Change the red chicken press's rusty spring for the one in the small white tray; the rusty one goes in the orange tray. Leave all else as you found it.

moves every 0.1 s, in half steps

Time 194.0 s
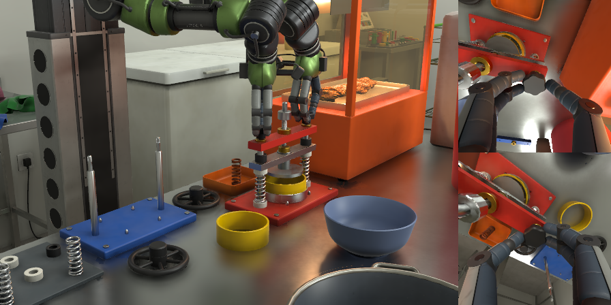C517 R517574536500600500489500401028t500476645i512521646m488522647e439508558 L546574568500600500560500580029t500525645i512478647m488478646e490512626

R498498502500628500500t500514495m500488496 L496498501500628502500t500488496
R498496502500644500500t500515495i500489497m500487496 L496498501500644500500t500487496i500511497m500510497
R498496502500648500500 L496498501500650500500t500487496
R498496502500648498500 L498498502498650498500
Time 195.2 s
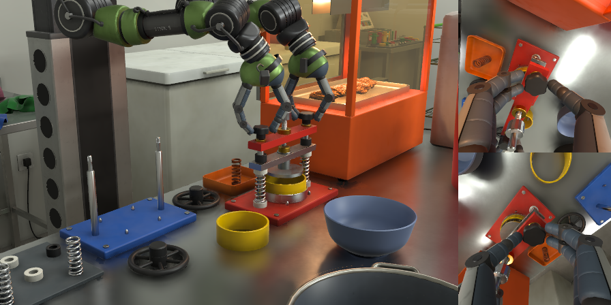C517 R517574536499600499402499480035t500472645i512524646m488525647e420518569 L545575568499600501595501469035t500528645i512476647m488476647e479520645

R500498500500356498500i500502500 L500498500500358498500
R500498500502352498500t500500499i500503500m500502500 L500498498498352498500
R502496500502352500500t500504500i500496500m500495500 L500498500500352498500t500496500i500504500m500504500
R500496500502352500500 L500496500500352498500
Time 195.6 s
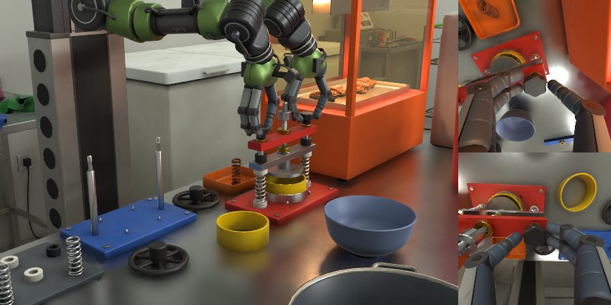C517 R517574536500600499453499412034t500473645i512524646m488524647e430513562 L545575568500600500585500553033t500527645i512477647m488477647e484517635

R500496502502370500500 L500496502502370498500
R498496504502414500500t500500501i500501500m500499500 L498496502502414500500t500499500m500501500
R498498504500478500500t500505499i500497499m500496499 L498496504502478500500t500494498i500506498m500505498
R498498504500552500500t500512496i500492497m500492497 L498498504500552502500t500488496i500510497m500510497
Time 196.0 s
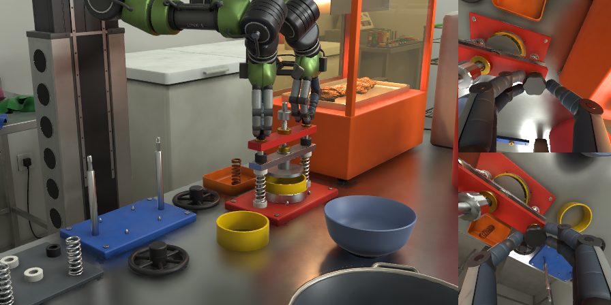C517 R517574536500600500495500400030t500475645i512522646m488522647e439507558 L545575568500600500555500584029t500525645i512479647m488478646e490512626

R498498502500608500500t500509497i500493498m500493498 L498498502500608502500t500485495i500512496m500512496
R496498501500638500500m500492498 L498498502500638500500
R496498501500648500500t500509497i500494498m500491497 L498498502500648500500t500486496i500512496m500512496
R498498502500650500500t500511496i500492498m500490497 L498498502498650498500
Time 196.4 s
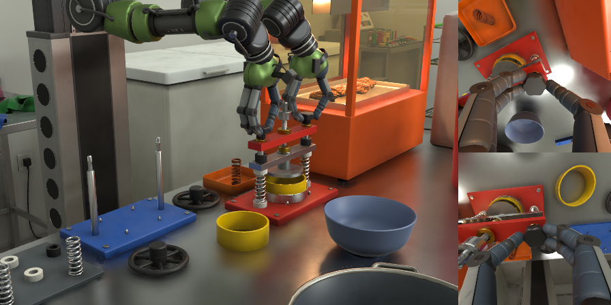C517 R517574536499600499433499426028t500476645i512521646m488522646e429514563 L545575568499600501595501531027t500524644i512479646m488479646e484517636

R498498502500648498500t500513496i500491498m500489497 L498498502498648500500
R498496502498642498500t500514495m500489496 L498496502498642498500
R498496502499628496500t500510497i500493498m500492497 L498496502498628498500t500489497i500509497m500509497
R500496502499588496500t500504499i500498499m500497499 L498496502496588498500t500496499i500503499m500503499
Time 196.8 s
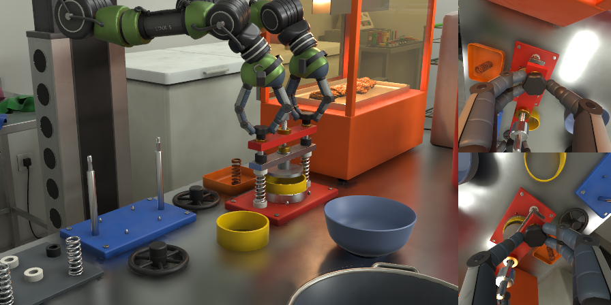C517 R517574536499600501400499501027t500476645i512520646m488521646e420518570 L545575568500600501586501449028t500524644i512480646m488480646e479520646

R500496502498536498500t500499500i500501500m500501500 L498496502496538500500t500501500i500499500m500499500
R500496504498470500500t500498500i500502500m500502500 L498498502498470500500t500502500i500498500m500498500
R498498504498416500500t500497500i500503500m500503500 L498498500500416500500t500503500i500497500m500496500
R498498502500378500500i500503500m500503500 L498498500500378500500i500497500
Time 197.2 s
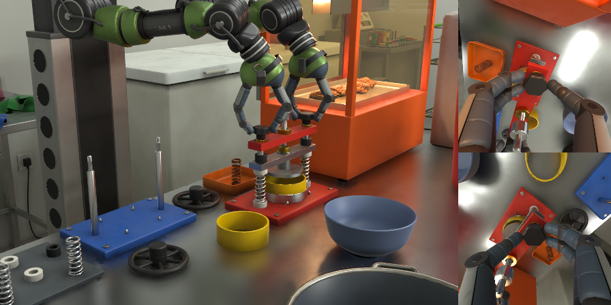C517 R517574536499600500401499490034t500473645i512523646m488524646e420518570 L545575568499600501591501459034t500528645i512477646m488477646e479520646

R500498500500360500500t500498500 L500498500500362498500
R500498500500354498500t500499500 L500498500500354498500
R500498500502352498500t500501500i500499500m500498500 L500498500500352498500t500499500i500502500m500502500
R500498500502352500500t500504500i500496500m500495500 L500496500500352498500t500497501i500503500m500504500
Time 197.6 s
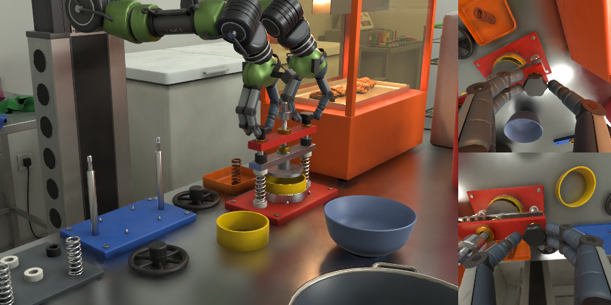C517 R517574536500600499443499418035t500472645i512524646m488525646e428514563 L545575568500600500590501543035t500528645i512476646m488476646e483517636

R500496502502354500500 L500496502500356498500i500503500
R500496504502390500500t500504500m500497500 L500496502502392498500t500496500
Lt500499500m500501500
R498498504500518500500t500508498i500494498m500493498 L498498502502518502500t500493498i500506499m500506499
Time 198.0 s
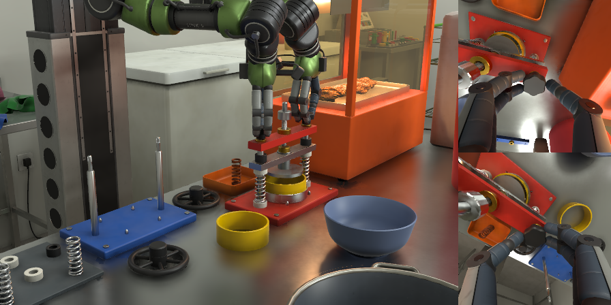C517 R517574536500600500498500400030t500475645i512522646m488522647e440507558 L546575568501600500552499585031t500526645i512478647m488477647e490512626

R498498502500584500500t500514495i500489496m500488496 L498498502500582502500t500487496i500511497m500510497
R498498502500628500500 L498498502500626502500m500510497
R498498502500644500500t500515495i500488497m500487496 L498498502500644500500t500487496
R498496502500648500500 L496498501500650500500t500487495i500511496m500510496
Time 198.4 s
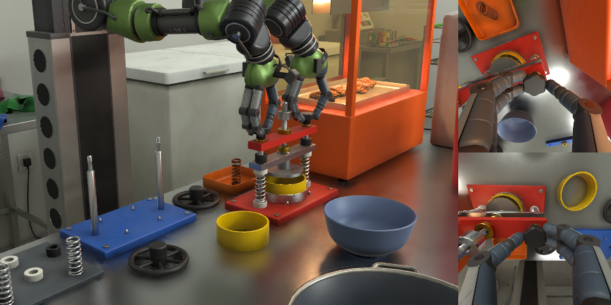C517 R517574536499600499442499419027t500477644i512521646m488521646e430513562 L546575568499600500591501541028t500524645i512479647m488479646e484516634

R498496502500650498500m500487496 L496498501498650500500m500510497
R498498502498646498500 L498498502498644500500
R498498502498638498500 L498496502496638498500
R498496502499610496500 L498496502496610498500
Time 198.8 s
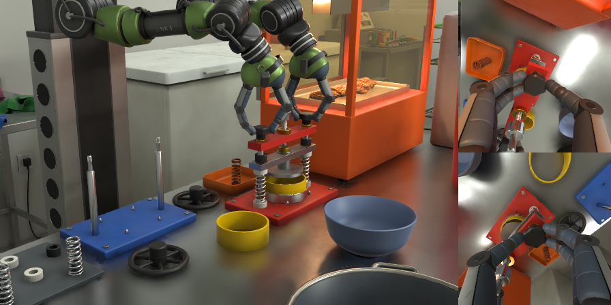C517 R517574536499600500400499501027t500477644i512520646m488521646e421518569 L545575568500600501586501449028t500524644i512480646m488480646e480520645

R500496502499566496500 L498496500496566498500
hold
hold
hold
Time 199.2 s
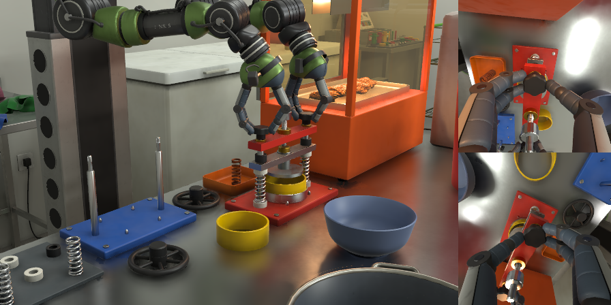C517 R517574536500600500402500521027t500477645i512520646m488521646e419519571 L545575567500600500574500433027t500524644i512480646m488480646e479521648

hold
Rt500507498i500494498m500493498 L500496502t500493498i500506498m500505498
R498498502500492500500t500499500i500499500m500499500 L500496502500492500500t500501500i500501500m500501500
R498498502500456500500t500499500i500501500m500501500 L500496502500456500500t500502500i500499500m500499500
R498498502500412500500t500498500i500503500m500503500 L500498502500412500500t500503500i500497500m500498500
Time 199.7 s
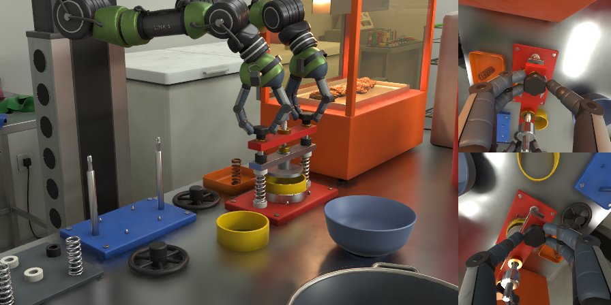C517 R517574536500600500400500507031t500474645i512521646m488522646e419519571 L545575568500600500583500444031t500527645i512478646m488478646e479521647

R498498502500378500500t500497500i500504500m500504500 L500498502500378500500t500502500i500497500m500497500
R498498502500360500500 L498500502500360498500
R500498502500354498500 L500498500500354498500t500499500
R500498500502352498500t500501500i500498500m500497500 L500498500500352498500t500499501i500502500m500502500
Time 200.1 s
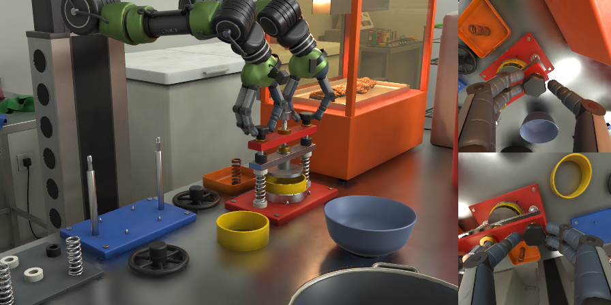C517 R517574536499600499427499432036t500471645i512525646m488525647e426516565 L545575568500600500598501522035t500527645i512476646m488476646e482518639

R500498500502352498500t500504500i500496500m500496500 L500496500500352498500t500497501i500503500m500503500
R500496502502354500500m500496500 L498498502502354500500t500497501
R500496504502390500500t500501500 L498498504502390500500t500496500i500499500m500499500
Rt500504499i500498499m500497499 L498498504502442500500t500496499i500503499m500503499
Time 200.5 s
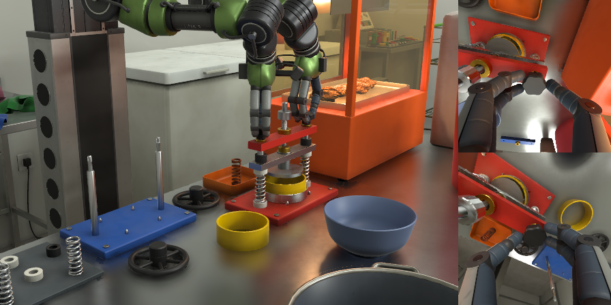C517 R517574536501600500495500400031t500474645i512522647m488522647e438508558 L546575568501600500554500584031t500525646i512477647m488477647e489513627

R498498502500518500500t500509497i500492497m500493497 L498498504502518500500t500490497i500508498m500508498
R498498502498584500500t500513496i500490497m500490497 L496498501500584502500t500489496i500511497m500510497
R496498501500628500500 L496498501500628502500t500491497i500510497m500507498
R498496502500644500500t500513496i500490497m500489497 L496498503500644500500t500489497i500511497m500509498
